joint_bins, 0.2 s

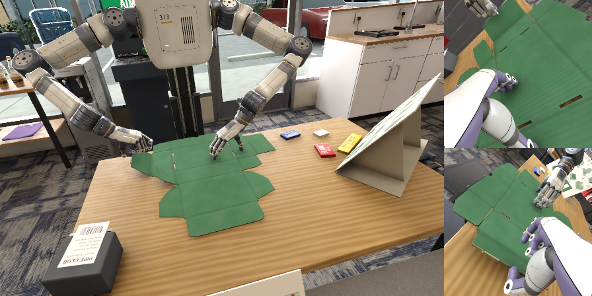R joints 27 71 -62 110 106 -45 -76, 356 -248 53, 1 10 -100, 2 99 10, 28, tips 16 17 106, 16 77 107, 6 43 74, -10 40 66, -22 39 60. L joints 52 46 -91 103 83 -36 -43, 403 85 15, 2 -4 -100, -2 100 -4, 96, tips 13 14 121, 21 -106 124, 4 -104 125, -13 -107 122, -28 -104 102. Torso joints 781. Base. Camera 1178 -124 528, -83 20 -53, 28 96 -7

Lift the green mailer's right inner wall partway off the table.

133 124 127 137 115 128 148 66 128 128 128 128 128 128 128 128 128 128 128 128 128 128 128 128 128 128 128 128 128 128 236 128 128 128 128 128 128 128 127 128 128 128 128 128 128 128 128 128 128 128
